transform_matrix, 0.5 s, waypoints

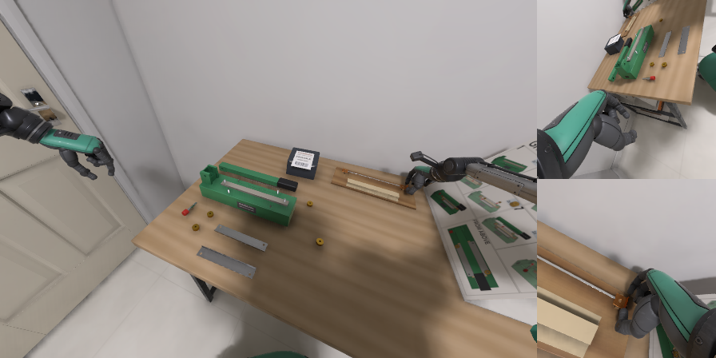R 555 -649 14, 8 11 -99, 80 -60 0, 18, tips 17 24 107, 17 70 108, 7 44 74, -10 40 66, -21 40 59. L 623 382 152, 0 0 -100, -24 97 0, 14, tips 15 -26 124, 15 -67 125, 6 -43 74, -10 -40 66, -21 -39 59. Base. Head -10 33. Camera 149 -16 490, 74 -15 -66, -17 -98 2
right matrix: 0.593 0.801 0.082 0.555 0.793 -0.598 0.112 -0.649 0.139 -0.002 -0.990 0.014; gripper: 0.018; thumb: 0.017 0.024 0.107; index: 0.017 0.070 0.108; middle: 0.007 0.044 0.074; ring: -0.010 0.040 0.066; little: -0.021 0.040 0.059
left matrix: -0.970 -0.244 -0.001 0.623 -0.244 0.970 -0.002 0.382 0.002 -0.001 -1.000 0.152; gripper: 0.014; thumb: 0.015 -0.026 0.124; index: 0.015 -0.067 0.125; middle: 0.006 -0.043 0.074; ring: -0.010 -0.040 0.066; little: -0.021 -0.039 0.059
base: 0.000 0.000 0.000
head: -0.174 0.577

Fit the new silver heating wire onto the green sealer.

right matrix: 0.585 0.807 0.081 0.564 0.799 -0.591 0.112 -0.642 0.138 -0.001 -0.990 0.010; thumb: 0.016 0.023 0.107; ring: -0.010 0.041 0.065; little: -0.022 0.040 0.059
left matrix: -0.970 -0.244 -0.001 0.623 -0.244 0.970 -0.002 0.382 0.002 -0.002 -1.000 0.151; gripper: 0.015; thumb: 0.015 -0.027 0.124; middle: 0.007 -0.043 0.073; ring: -0.010 -0.040 0.065
